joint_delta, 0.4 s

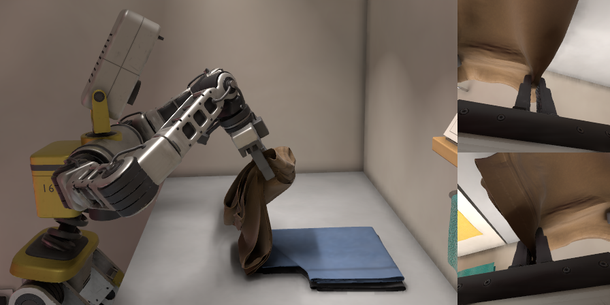R joints 108 54 -72 107 93 -95 50, 465 -213 1014, 45 14 -88, -11 99 9, 8. L joints 119 7 -86 96 -102 87 -89, 459 -73 1013, 66 -10 -74, 3 99 -11, 10. Torso joints 241. Base. Camera 492 -1367 1350, -9 97 -24, 100 8 -4

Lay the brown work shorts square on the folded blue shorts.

R468465457431458554459496 L449511465459456439456495 T499 B500500500
